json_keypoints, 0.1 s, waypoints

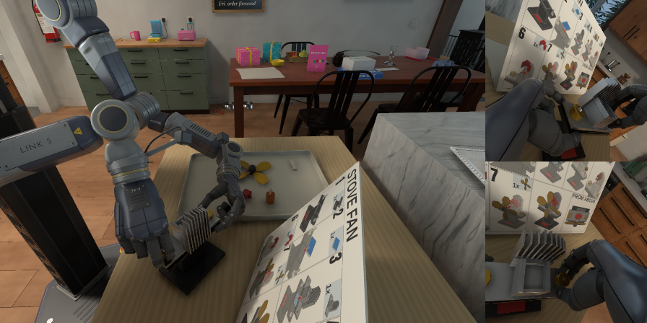R 539 -58 112, 0 1 -100, 79 -62 0, 15, tips 14 33 123, 23 63 125, 5 62 124, -10 40 63, -21 40 57. L 561 60 84, -19 -97 -17, -98 20 0, 28, tips 16 -19 124, 16 -79 125, 7 -45 63, -10 -43 56, -22 -42 51. Base. Camera 801 -249 497, -37 74 -56, 90 45 -1
{"right": {"points": [538.2, -58.8, 232.0, 524.9, -47.3, 112.0, 552.1, -68.7, 111.9], "thumb": [14.5, 32.7, 123.5], "index": [23.2, 62.8, 124.7], "middle": [5.1, 61.8, 124.3], "ring": [-9.7, 40.0, 63.4], "little": [-21.1, 39.6, 57.4]}, "left": {"points": [584.2, 175.8, 104.0, 537.3, 64.6, 83.6, 584.7, 55.1, 83.5], "thumb": [16.0, -18.7, 124.3], "index": [16.0, -78.9, 125.3], "middle": [6.6, -45.1, 62.5], "ring": [-10.3, -42.9, 55.8], "little": [-21.8, -41.9, 50.6]}, "base": [0.0, 0.0, 0.000]}

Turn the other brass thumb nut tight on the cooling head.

{"right": {"points": [539.3, -58.8, 232.2, 535.4, -49.2, 112.3, 544.1, -67.3, 112.2], "thumb": [19.8, 65.0, 108.4], "index": [21.4, 45.7, 118.6], "middle": [5.0, 46.5, 116.4], "ring": [-9.8, 40.3, 61.3], "little": [-20.1, 39.5, 56.2]}, "left": {"points": [585.4, 176.0, 104.1, 545.1, 63.5, 84.2, 577.9, 56.8, 84.1], "thumb": [19.5, -52.6, 113.3], "index": [19.4, -44.7, 115.2], "middle": [6.6, -44.3, 63.0], "ring": [-10.5, -43.2, 55.6], "little": [-21.4, -41.9, 50.5]}, "base": [-0.2, -0.2, 0.000]}
